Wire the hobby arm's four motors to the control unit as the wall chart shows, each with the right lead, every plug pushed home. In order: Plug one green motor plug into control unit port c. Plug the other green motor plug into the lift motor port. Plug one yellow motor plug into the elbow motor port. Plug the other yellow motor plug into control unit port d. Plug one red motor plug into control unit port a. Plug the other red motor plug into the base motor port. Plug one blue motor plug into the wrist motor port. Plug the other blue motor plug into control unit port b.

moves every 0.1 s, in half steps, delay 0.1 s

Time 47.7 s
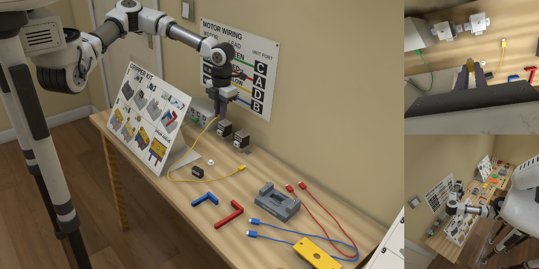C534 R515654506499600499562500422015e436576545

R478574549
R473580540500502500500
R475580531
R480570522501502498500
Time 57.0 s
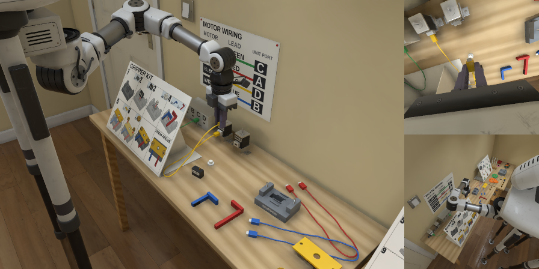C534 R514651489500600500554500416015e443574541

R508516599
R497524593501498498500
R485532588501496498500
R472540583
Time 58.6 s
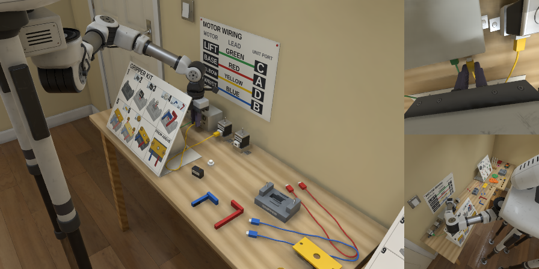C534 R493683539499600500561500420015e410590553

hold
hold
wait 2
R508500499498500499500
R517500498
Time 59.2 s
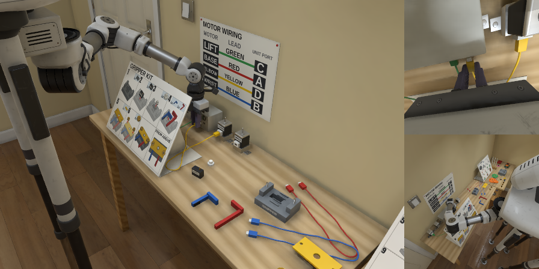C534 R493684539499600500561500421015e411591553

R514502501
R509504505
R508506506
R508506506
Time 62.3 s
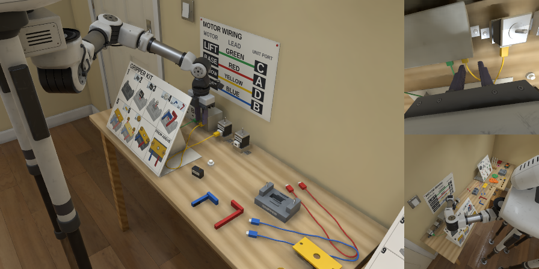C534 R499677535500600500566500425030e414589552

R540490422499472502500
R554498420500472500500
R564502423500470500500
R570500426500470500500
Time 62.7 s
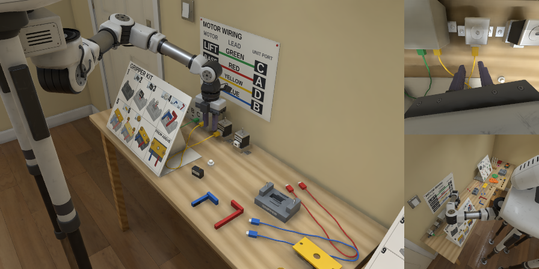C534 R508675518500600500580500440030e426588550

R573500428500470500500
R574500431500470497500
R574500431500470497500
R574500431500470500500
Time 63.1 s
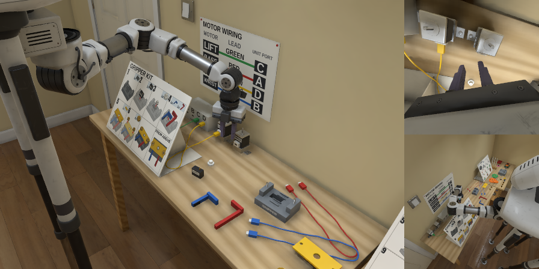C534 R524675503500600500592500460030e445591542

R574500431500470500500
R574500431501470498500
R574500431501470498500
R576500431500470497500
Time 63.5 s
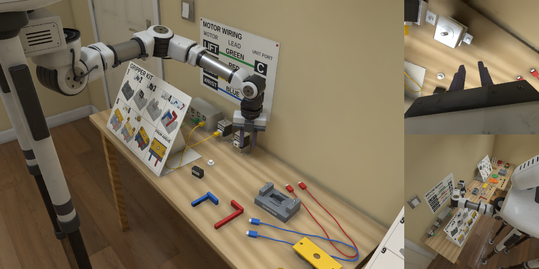C534 R541675487500600500598500482030e462593530

R575500432500470497500
R574500431500470500500
R574502431500470500500
R574502431501470498500
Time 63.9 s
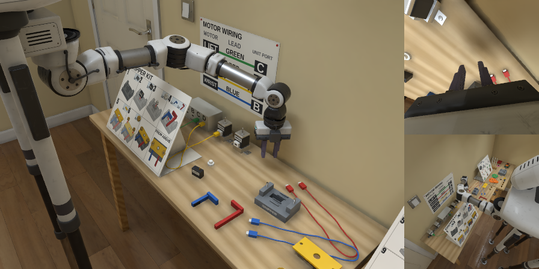C534 R557675472499600499600501506030e477596513

R572504430501470498500
R568510434501472496500
R562520445503476490500
R553526460504482485500
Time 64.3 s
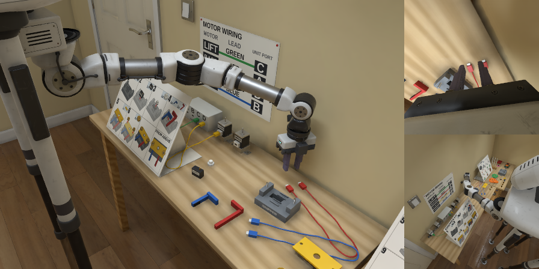C534 R573676457501600500596499528030e488601490

R542530477505488484500
R530528491505494484500
R518522497506498487500
R508512499503500490500
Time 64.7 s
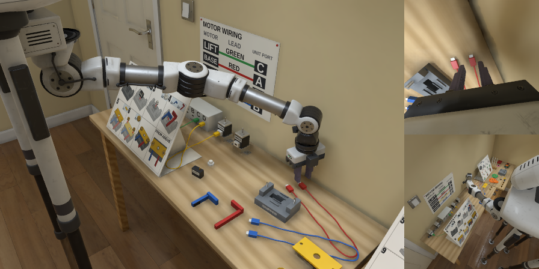C534 R581683452511599504593488535030e490605477

hold
R500500503
hold
hold
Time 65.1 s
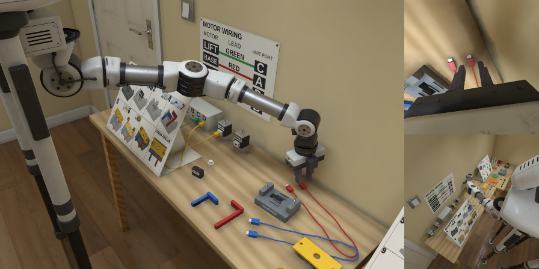C534 R581684453514599505592485535030e490605479

hold
R500500500500500500494
hold
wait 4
R501504498
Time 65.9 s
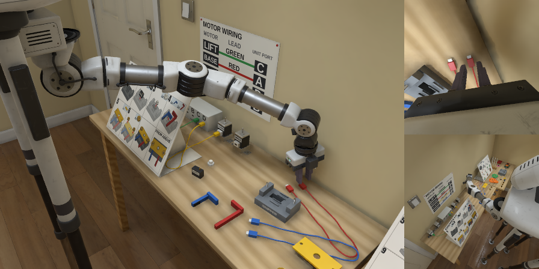C534 R581684453514599505592485535024e490605479

R501508498500498503500
R503514497499496504500
R503522497
R503526497499498502500
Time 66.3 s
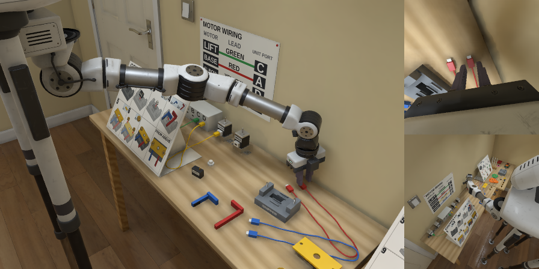C534 R582686452512599505592487537024e490607476

R503524500
R502520501
R502516501
hold
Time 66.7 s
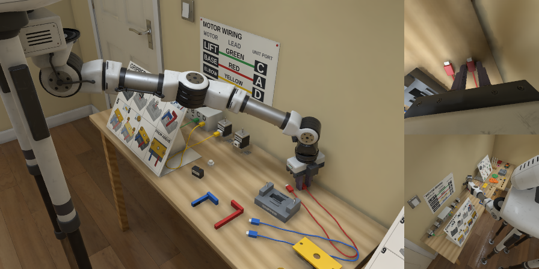C534 R582691452511599504592488537024e490611471

R500506500
hold
R502506501500500500476
hold
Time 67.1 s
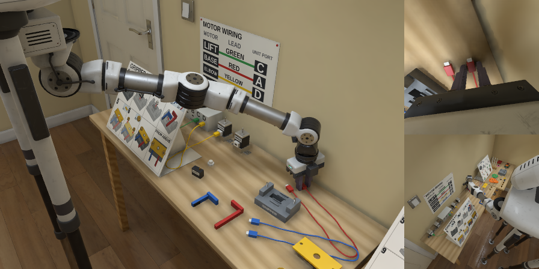C534 R582691452512599504592488537024e490611470

hold
hold
hold
hold
hold
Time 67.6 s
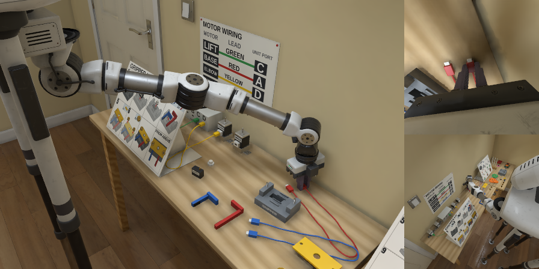C534 R582691452511599504592488537015e490611470

hold
R496494505500502503500
R488482508499504504500
R475462516497502510500
R464446525494498513500
R456434536493486512500
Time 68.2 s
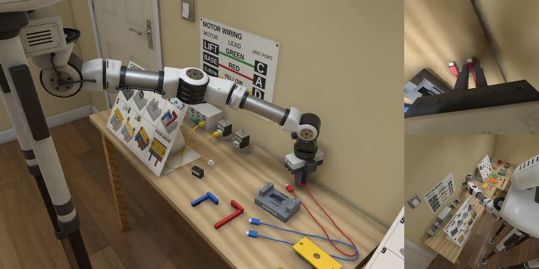C534 R579687454507600503593492536015e490608476

R448428548495474509500
R446428557498464506500
R445432561497458503500
R445444566499462502500
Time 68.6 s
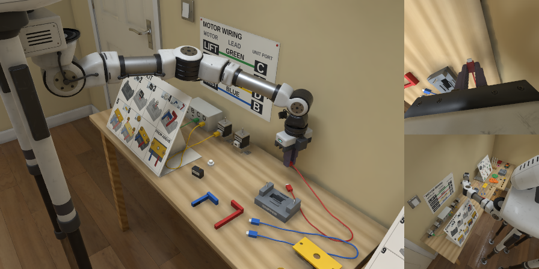C534 R569672464501600501586499551015e486598497

R442454572499468502500
R440466578499478502500
R438476581499486502500
R436482582499490502500
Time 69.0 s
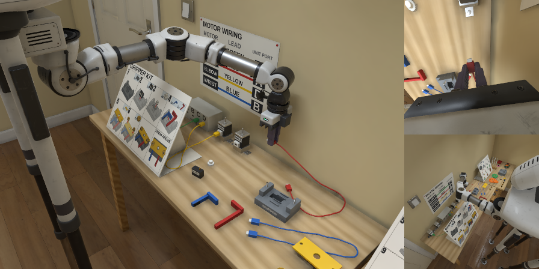C534 R556662479501600500572499570015e475589516

R435484584499490502500
R435488584
R435492584
R435498584500502500500
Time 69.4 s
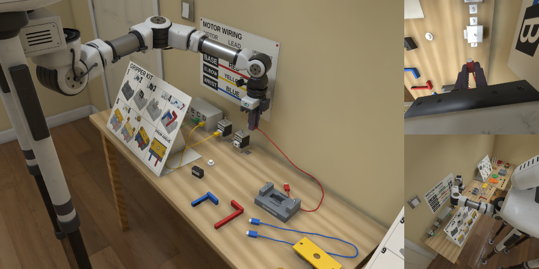C534 R542659497500600500567500574015e459585532

R435502584500504500500
R434506583499506502500
R435508581500508503500
R435508581502510501500
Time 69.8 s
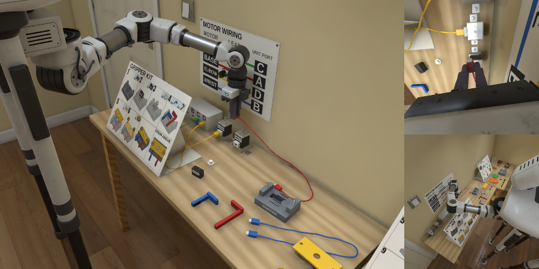C534 R527659516501600500569500572015e442583543

R435506584500510500500
R435508584500508500500
R435508581500508500500
R437508575500512500500
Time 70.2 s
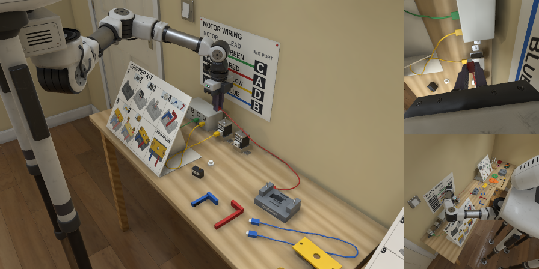C534 R513661534501600500574500567015e426583549

R440508568500518503500
R447508553500530503500
R454510538500540500500
R458512523500548500500
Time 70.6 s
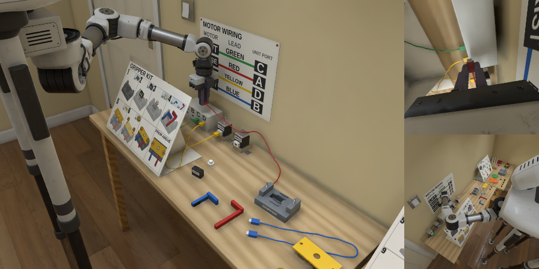C534 R500662548500600500583500555015e412583552

R459512516500556500500
R462512513500558500500
R463514514499558502500
R466514516500558503500
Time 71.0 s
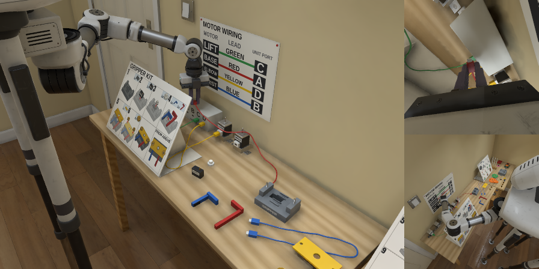C534 R491665552501600500598499518015e403585553

R468512518502558501500
R469508519500558500500e464512500
R472508521500560500500
R474508523500560500500
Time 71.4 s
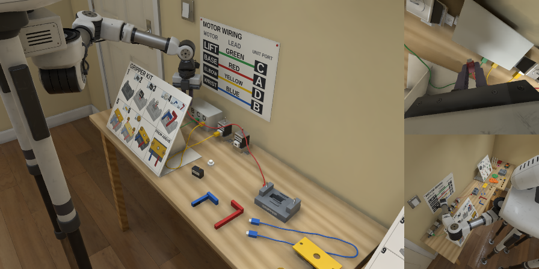C534 R483668556500600500597500474015e396586553

R476508524500558500500
R477512522500554500500
R479518519500548500500
R484530513500538500500
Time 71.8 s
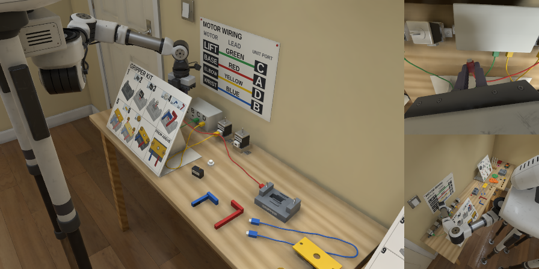C534 R478670561500600500576500435015e391588552

R490540510502526501500
R495546506502514501500
R499548502
R500536500
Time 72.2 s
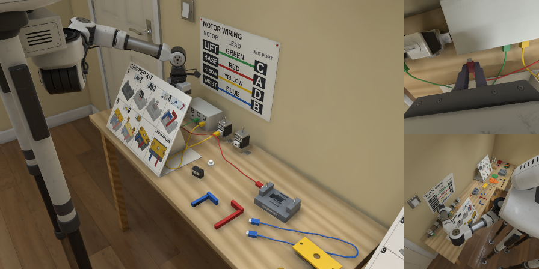C534 R475678564500600500561500421015e390592552

R498522499500500500500
R500510500
hold
hold
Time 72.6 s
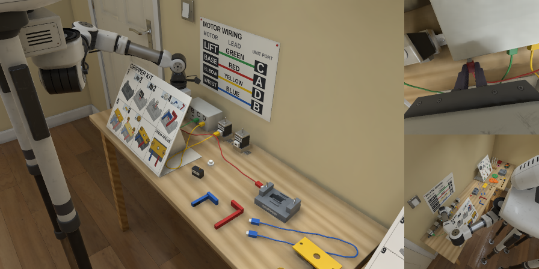C534 R475684564500600500561500421015e391595552

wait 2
R507498501
R516498500
R514500501
R510502503
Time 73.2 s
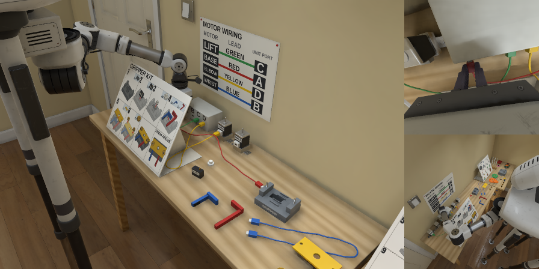C534 R477683564500600500561500421015e393595553

R509504505
R508508506
R506506505
R509500508
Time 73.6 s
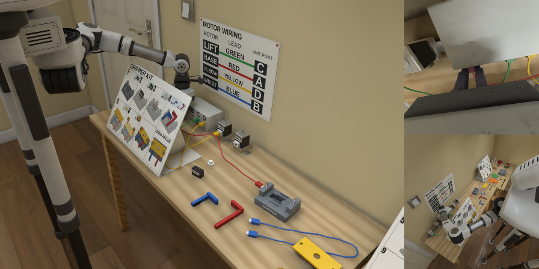C534 R479685565499600500561500421015e395596553

R514500511
R519500515
hold
R512500510
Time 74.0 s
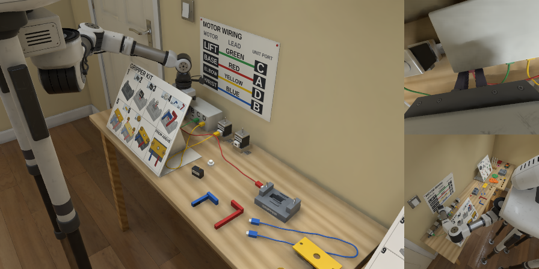C534 R480684566499600499561500421015e397597553

hold
hold
R505500504
R498500499
hold
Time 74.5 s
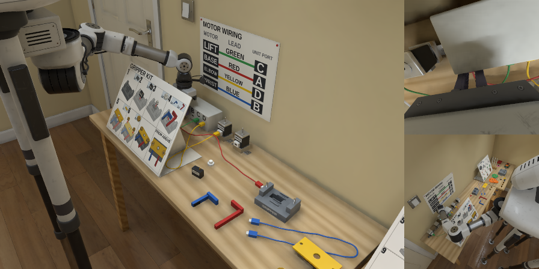C534 R480684566499600499561500421015e397596553

hold
R498498499
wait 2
R500500500
hold
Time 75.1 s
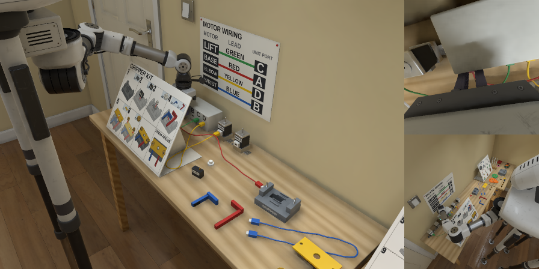C534 R480684566500600500561500421015e396596553

hold
hold
R500500500500500500515
hold
hold
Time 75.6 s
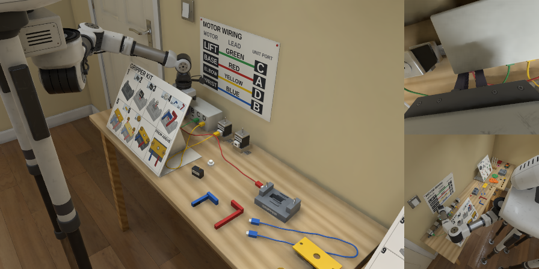C534 R480684566500600500561500421017e396596553

hold
R498496499
R498486499
R498474499
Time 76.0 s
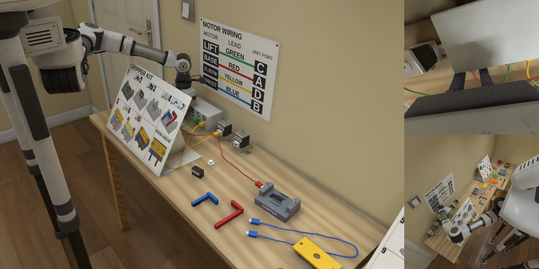C534 R480684566500600500561500421030e396596553

R500464500
R499462502
R499468502
R500478500
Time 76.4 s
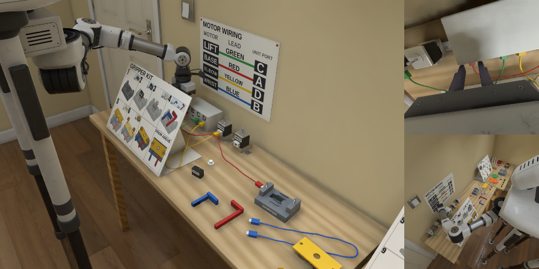C534 R480676565500600500561500421030e395592553

R500490500
R500498500
hold
hold
Re503490500
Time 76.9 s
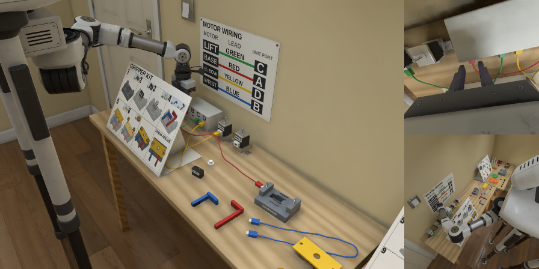C534 R480674566500600500561500421030e394590553

Re517454498
R500500500e529428495
Re536420490
Re538426487
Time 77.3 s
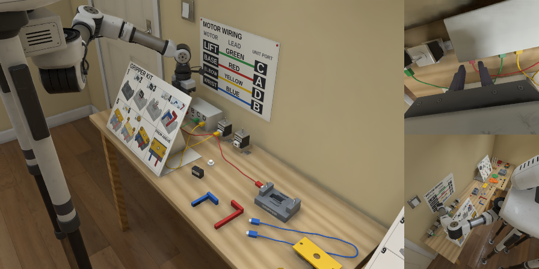C534 R480674565500600500561500421030e398582552

R499498502497502500500e541432484
Re543436481
R500500500500500500500e546440478
R498500499e548444475
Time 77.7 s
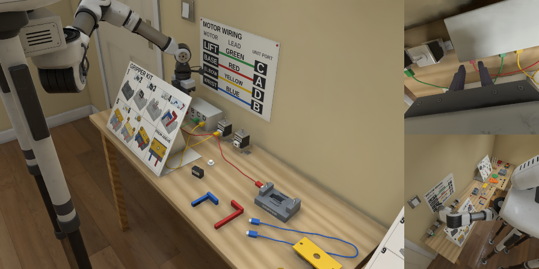C534 R480674566500600499560499420030e407566549

Re536460480
hold
hold
hold
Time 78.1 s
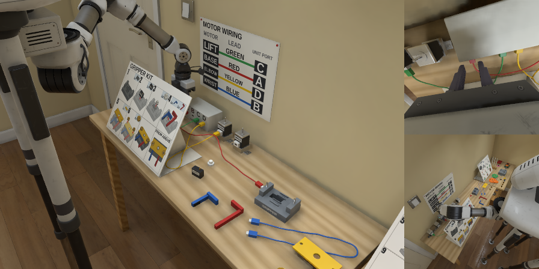C534 R480674566500600500561500420030e414558545

hold
R502500494500494500500
R501500486500484500500e498498499
R503500474500472500500e490504502
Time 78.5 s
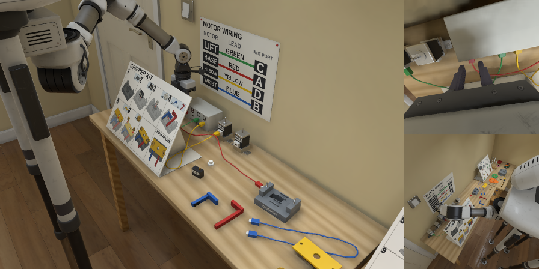C534 R480674565500600500563500423030e414558545

R504500463500460500500e486506504
R506500451500450500500e487514507
R510500446502444501500e484520510
R515500446500440500500e487530513
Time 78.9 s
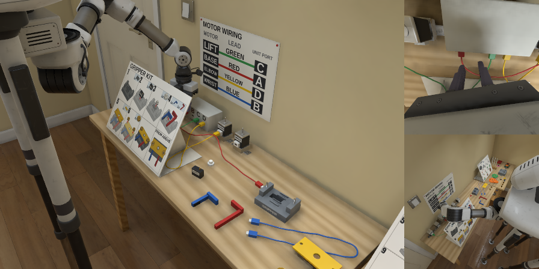C534 R481674556500600500585500447030e412559546

R523500446500440500500e490538515
R526502449500440500500e495548516
R530502453501440498500e502550514
R533500452501440498500e518530507
